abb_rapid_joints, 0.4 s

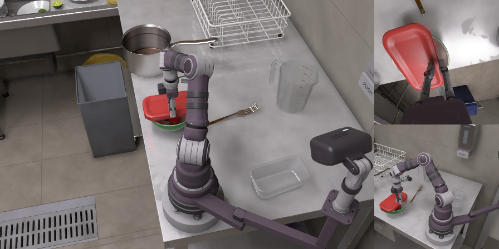R joints -21 39 42 97 36 46 73, 195 198 104, -1 0 -100, -71 -70 0, 11. Camera -515 -320 1022, 56 36 -75, 54 -84 -1
MoveAbsJ [-20.9,39.0,41.6,97.0,36.4,45.8,72.9], vmax, fine, tool0;
g_MoveTo 11.0;

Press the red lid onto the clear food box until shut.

MoveAbsJ [-3.8,22.0,45.2,106.4,28.1,54.8,66.8], vmax, fine, tool0;
g_MoveTo 0.0;
